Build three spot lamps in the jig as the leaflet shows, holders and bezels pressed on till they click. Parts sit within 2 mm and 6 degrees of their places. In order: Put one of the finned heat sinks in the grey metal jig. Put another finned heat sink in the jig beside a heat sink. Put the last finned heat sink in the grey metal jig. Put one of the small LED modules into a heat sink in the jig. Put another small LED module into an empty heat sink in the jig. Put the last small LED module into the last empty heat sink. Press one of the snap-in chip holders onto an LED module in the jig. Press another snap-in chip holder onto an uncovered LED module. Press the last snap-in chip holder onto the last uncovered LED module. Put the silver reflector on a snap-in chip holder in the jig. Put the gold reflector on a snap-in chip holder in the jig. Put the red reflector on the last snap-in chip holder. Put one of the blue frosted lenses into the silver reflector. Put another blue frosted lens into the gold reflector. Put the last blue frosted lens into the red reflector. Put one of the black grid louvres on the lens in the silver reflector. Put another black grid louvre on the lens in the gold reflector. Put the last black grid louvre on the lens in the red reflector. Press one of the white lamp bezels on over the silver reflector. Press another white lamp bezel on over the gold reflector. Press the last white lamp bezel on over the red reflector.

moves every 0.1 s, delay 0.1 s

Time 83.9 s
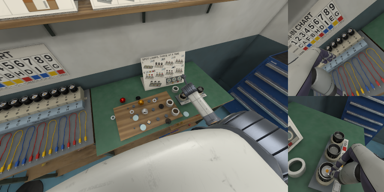C556 R589659368488594533595502530000t515538625i517551625m506544567r490542560l478540554e598618266 L355586269500600500538500407096t515512623i521394624m504394625r487393622l472396602e374584179 E478555

R544501523r500500498e511489514
R534501518m500501499l500500499
R524500512
R513500506
R505500502t500509497i500496499
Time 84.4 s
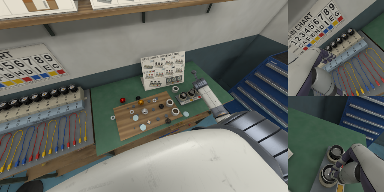C556 R606659377488594533596502529000t515538626i517551625m506545566r490542558l478541553e602614271 L355586268500600500538500407096t515512623i521394624m504394625r487393622l472396602e373584179 E478555

Rm500499501r500500501l501500501
Ri501496499m500499502
R500500500r500500502l500499502
R500504500500501500500
R499511499501502499500
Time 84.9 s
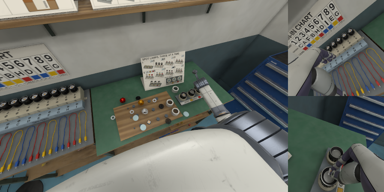C556 R606659378488594533596501529000t514539625i517553626m506544567r490541560l479540554e602614271 L355586269500600500538500407096t515512623i521394624m504394625r487393622l472396602e373584179 E478555

R498518499
R498521499501501499500
R499518500
R500514500
R500508500
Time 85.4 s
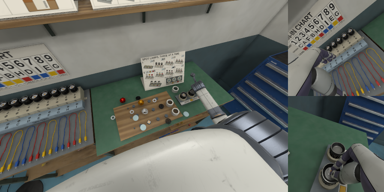C556 R606666377490593535596500527000t514539625i517553626m506544567r490541560l478540555e599617271 L355586269500600500538500407096t515512623i521394624m504394625r487393622l472396602e373584179 E478555

hold
hold
hold
Rm500500501
R500500500t501504499i500498499m500500502r500499501l501500501
Rt500498499i499504499m500500505r500500502l501500502
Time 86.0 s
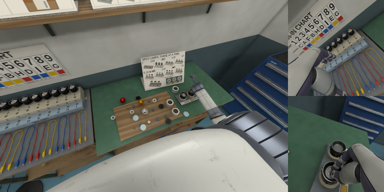C556 R606668377490593535596500527000t515539625i517553626m506544568r490541560l478540555e598617271 L355586269500600500538500407096t515512623i521394624m504394625r487393622l472396602e374584179 E478555

R500499500t500493499i498508499m500500506r500500502l500500503
R501498500t500493499i499509499r500500502l500500503
R500496500r500500502
R500493500t500498500i499502500r500500502
R500492500r500500502l500500501
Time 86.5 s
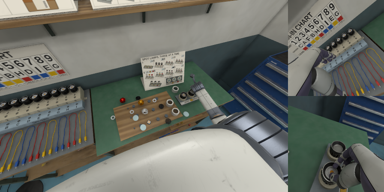C556 R606667377490593535596500527005t515532624i516561625m506544574r490541564l478540559e598617271 L355586269500600500538500407096t515512623i521394624m504394625r487393622l472396602e373584179 E478555

Re504496501
R500498500r500499501l501499501
Rr500499501
hold
hold
R498491499t500501500i500499500
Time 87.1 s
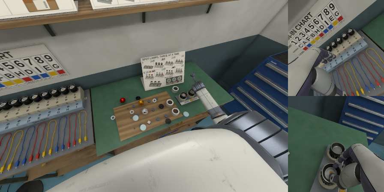C556 R606666377490593535596500527005t515532624i515561625m506544574r490540566l479539560e599616271 L355586269500600500538500407096t515512623i521394624m504394625r487393622l472396602e374584179 E478555

R494484496500499500500t501505499i501495499m500500498r500500498l500500498
R483483488500497500500t500501500i500499500m500500499r500501500l500500499
R472490479499495500500t500504499i500496499m500500499r500500499l500501499
R461495471499493500500t500499500i500501500m500500501r500500501l500500501e502503476
R455497467500491500500t500503499i500497499m500500499r500500499l500500499e501503473
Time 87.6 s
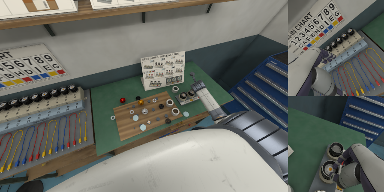C556 R600660373489593534595500530001t515535624i516558625m506544573r490540565l479539559e600616267 L355586268500600500538500407096t515512623i521394624m504394625r487393622l472396602e373584179 E478555

R451499465500490500500t500503499i500497499m500500497r500500497l500500497e500503472
R450500464499489501500l501500497e498504473
R450501464499489501500m500500497r500500497l501501497e497503475
R451501464499488500500t500498502i499503502m500500503r500500503l500500503e497502477
R451503464499488500500t500498501i499502501r500500503l500500503e496502478
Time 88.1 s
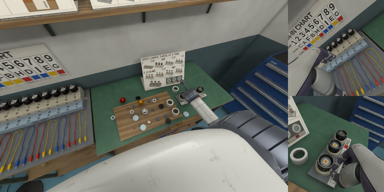C556 R575659355483594531588500547000t515538622i516554624m506544570r490540562l479540556e600618252 L355586269500600500538500407096t515512623i521394624m504394625r487393622l472396602e373584179 E478555

R450504464499488500500t500498501i500503501r500500504l500500503e495503479
R451505465499488501500e493503480
R450507464499487501500t500499501i500501501m500500501r500500501l500500501e492503481
R451508465499487501500e491504482
R451510464499488500500e489505484
